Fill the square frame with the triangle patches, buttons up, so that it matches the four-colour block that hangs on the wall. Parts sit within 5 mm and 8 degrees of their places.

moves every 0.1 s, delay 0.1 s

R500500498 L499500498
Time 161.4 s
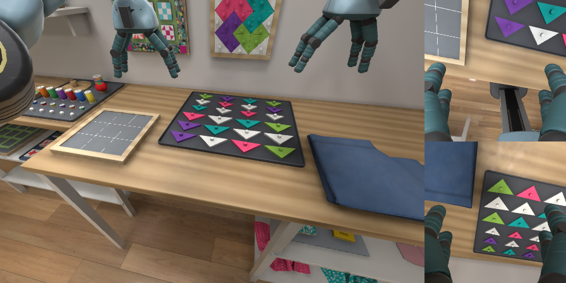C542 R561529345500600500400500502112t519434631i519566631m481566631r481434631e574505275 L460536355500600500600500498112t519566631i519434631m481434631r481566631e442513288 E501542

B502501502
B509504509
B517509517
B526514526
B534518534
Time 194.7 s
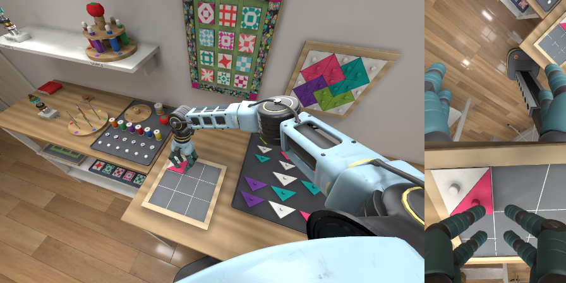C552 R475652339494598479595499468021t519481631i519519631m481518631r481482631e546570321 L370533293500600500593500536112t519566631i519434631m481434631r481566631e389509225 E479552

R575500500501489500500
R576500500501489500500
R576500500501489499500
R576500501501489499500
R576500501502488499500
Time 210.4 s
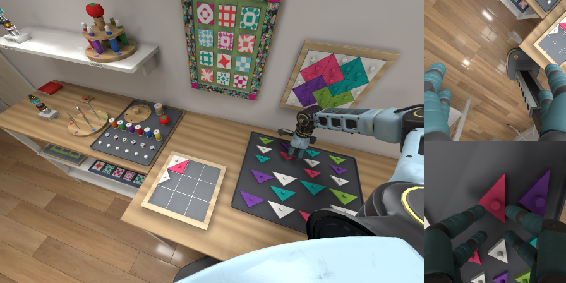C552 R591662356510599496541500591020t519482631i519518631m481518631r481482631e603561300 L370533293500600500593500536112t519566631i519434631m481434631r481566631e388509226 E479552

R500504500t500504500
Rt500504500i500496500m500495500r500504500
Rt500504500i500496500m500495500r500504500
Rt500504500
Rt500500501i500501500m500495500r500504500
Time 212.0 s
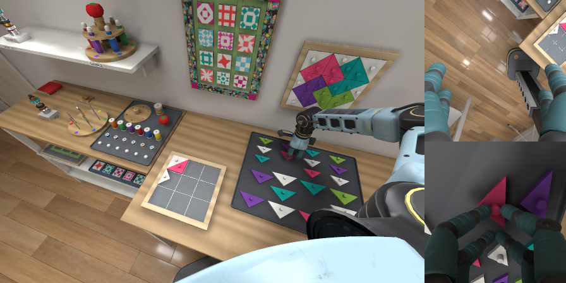C552 R590659356510599496541500591008t519489631i519513631m481506632r481494632e604559299 L370533293500600500593500536112t519566631i519434631m481434631r481566631e388509226 E479552

R462473491i500488494
R449479489t500508497i500487494m500485492r500514493
R439487487499499500500i500494498m500486493
R434494487t500500502i500502503m500499500r500502500
R450498489t500500502
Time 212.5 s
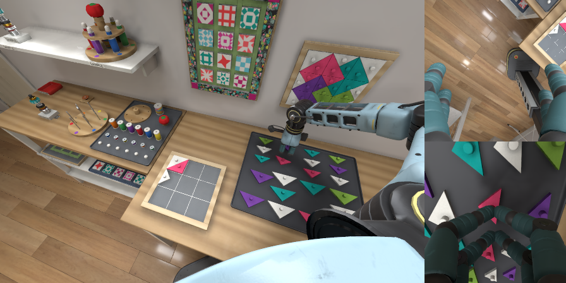C552 R570651353510599496540500592000t519493629i519506629m481505632r481494631e603557301 L370533293500600500593500536112t519566631i519434631m481434631r481566631e389509226 E479552

R471499493t500501502i500499502
Rt500503501i500497501
Rt500503499i500496499m500493497r500508497
Rt500506496i500491495m500488494r500512494
Rt500503498i500495498m500493497r500507497
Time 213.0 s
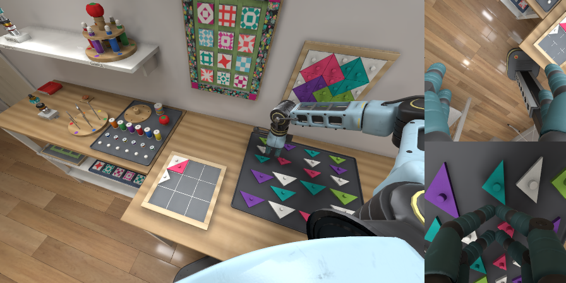C552 R563651351510599496540500592000t519494631i519506631m481506632r481494632e601558303 L370533293500600500593500536112t519566631i519434631m481434631r481566631e388509226 E479552

Rt500503499i500495498m500493497r500507497
R501500499500499499500i500496498m500494497r500506497
R504500499500495498500t500498499i500501499m500500498r500500498
R509501500499490497500t500491500i500509500m500509499r500491499
R515502501498484495500t500488500i500512500m500513499r500487499
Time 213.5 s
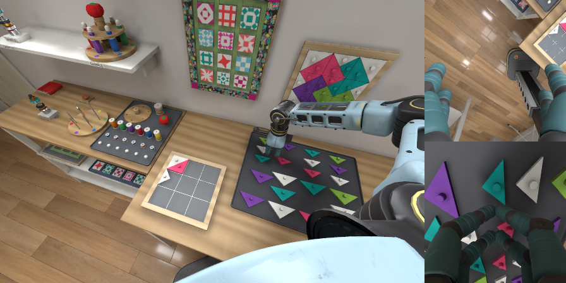C552 R564651351512599496536500593001t519491631i519508631m481508631r481492631e601558303 L370533293500600500593500536112t519566631i519434631m481434631r481566631e389509226 E479552

R520503501498480493500r500488500
R524503501498477492500m500507500r500493500
R527502500499477492500t500498500
R529501500500476491500
R528500500500476491500
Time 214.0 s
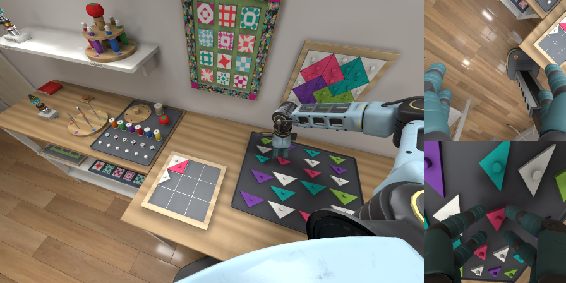C552 R574652352522597499506500600021t519481631i519519631m481519631r481481631e602558302 L370533293500600500593500536112t519566631i519434631m481434631r481566631e389509225 E479552

R527500500500477491500
R523502500501478492500
R518506500501480493500
R512510500501484494500
R507511500501490496500
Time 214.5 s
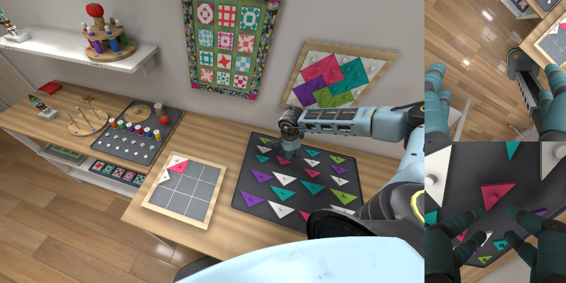C552 R582654353531595507479500598021t519481631i519519631m481519631r481481631e604558299 L370533293500600500593500536112t519566631i519434631m481434631r481566631e388509226 E479552

R503510499
hold
hold
hold
hold
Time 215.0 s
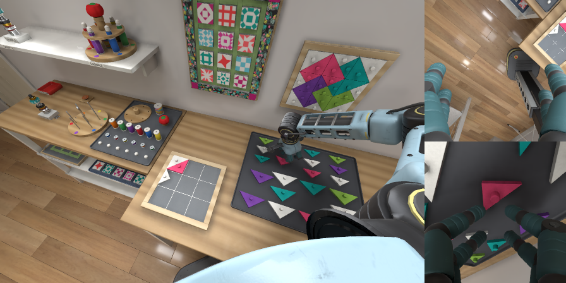C552 R584657353533594509473500596021t519481631i519519631m481519631r481481631e604559300 L370533293500600500593500536112t519566631i519434631m481434631r481566631e389509226 E479552

R500507499
R501514499
R501516499
R501514499t500505500i500495500m500496500r500504500
R500508499
R500505499t500505500m500495500r500504500
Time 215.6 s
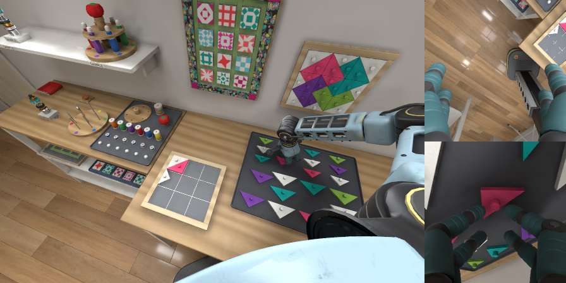C552 R584662353533594509473500596017t519484631i519517631m481518631r481482631e602560301 L370533293500600500593500536112t519566631i519434631m481434631r481566631e389509226 E479552

Rt500505500i500495500m500495500r500504500
Rt500505500i500495500m500496500r500504500
Rt500503500i500498500m500495500r500504500
Rt500499500i500501500m500495500r500504500
Rr500504500
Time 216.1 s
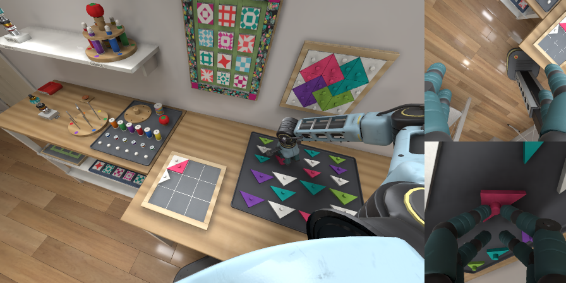C552 R584662353533594509473500596009t519488632i519514632m481511631r481488631e602561302 L370533293500600500593500536112t519566631i519434631m481434631r481566631e389509226 E479552

Rm500495500r500504500
Rm500495500r500504500
Rr500504500
Rt500501499i500498499m500499499r500501499
Rt500505498i500493497m500495497r500505497
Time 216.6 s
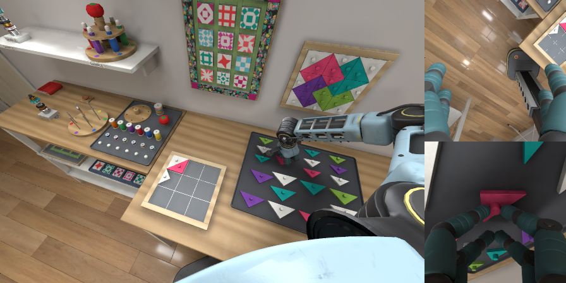C552 R584663353533594509473500596011t519487631i519514631m481506631r481492631e602561302 L370533293500600500593500536112t519566631i519434631m481434631r481566631e389509226 E479552

R501496499t500508497i500488496m500490495r500510495
R500489499t500509497i500487495m500488494r500512494
R496480498500499500500t500505498i500491497m500492496r500508497
R488473497t500503499i500495498m500496498r500504498
R475471495500498500500
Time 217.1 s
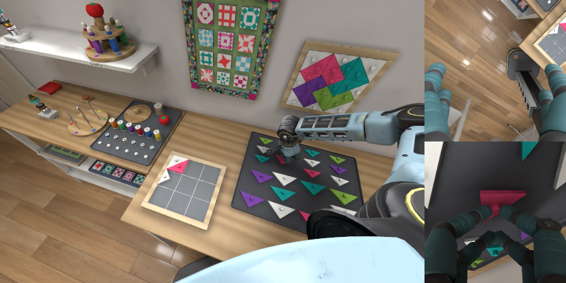C552 R582657352533594510472500596008t519488631i519513631m481505630r481493630e603559300 L370533293500600500593500536112t519566631i519434631m481434631r481566631e388509226 E479552

R461473493500498500500t500504499i500494498m500494498r500505498
R447479491500497500500t500505498i500492497m500493497r500507497e485497516
R436487490500497500500t500506498i500490497m500492496r500508497e475499525
R430494489500496500500t500505498i500492497m500493497r500507497
R427497488t500503499i500495498m500496498r500504498
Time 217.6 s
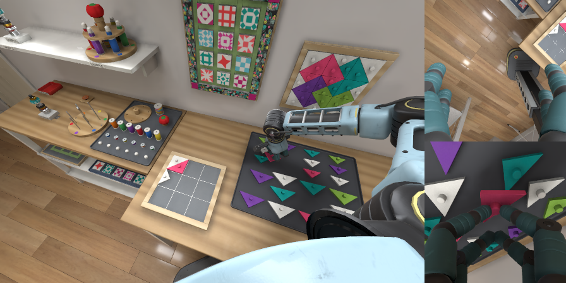C552 R562650350533594511469500595008t519489631i519512631m481505630r481493630e597558306 L370533293500600500593500536112t519566631i519434631m481434631r481566631e389509226 E479552

R426498487500497500500
R426499487500497501500
R426499487500496501500
R426500487500496501500
R426500487i500494498m500495498r500505498
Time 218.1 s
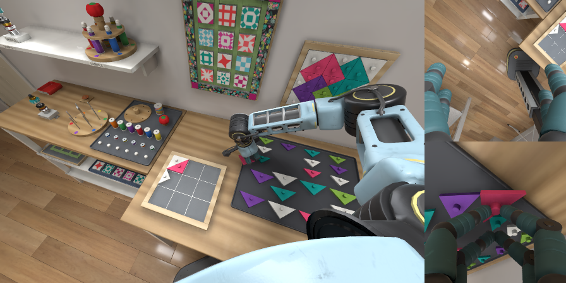C552 R532650345532594513464500593008t519488631i519513631m481505630r481493630e579562317 L370533293500600500593500536112t519566631i519434631m481434631r481566631e389509226 E479552

R426500487500497501500m500496498
R426499487500496501500
R426499487500496501500
R426499487500496500500t500504499i500493498m500494498r500506498
R426499487500496500500t500505498i500492497m500493497r500507497
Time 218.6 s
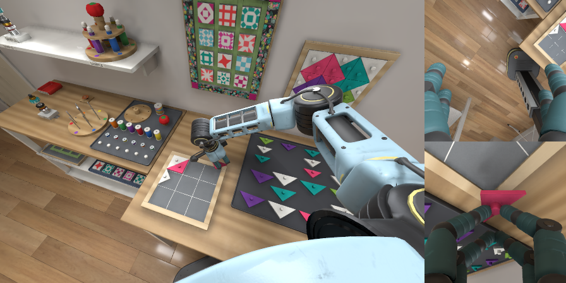C552 R500650340532594514459500591008t519488631i519513631m481505630r481493630e554566322 L370533293500600500593500536112t519566631i519434631m481434631r481566631e389509225 E479552

R427499487t500506498i500490496m500492496r500508497
R426499487500497501500i500489496m500490496r500509496
R430499488501496501500t500507497i500488495m500489495r500511495
R434499489501496502500t500508497
R445502490501496501500i500488495
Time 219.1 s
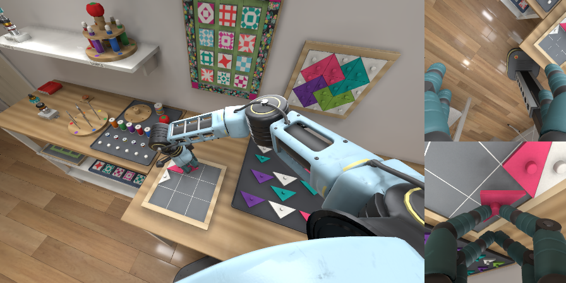C552 R471650336531594515455501589007t519489631i519512631m481505630r481493630e527570316 L370533293500600500593500536112t519566631i519434631m481434631r481566631e389509225 E479552

R458506493m500489494
R473512496501498501500
R487518498
R496517500
R501512500500499501500
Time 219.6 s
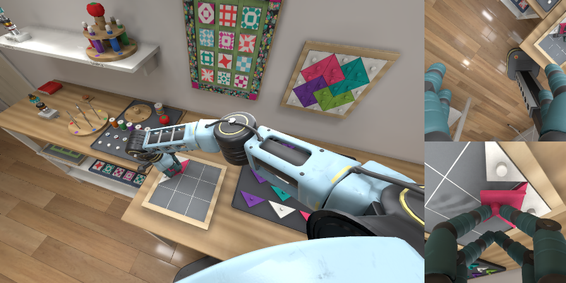C552 R462655335531594516454500589007t519489631i519512631m481504630r481493630e513574306 L370533293500600500593500536112t519566631i519434631m481434631r481566631e390509226 E479552

Rt500505498i500492497m500493497r500507497
Rt500502499i500495498m500497498r500504498
hold
Rt500503499m500496498
hold
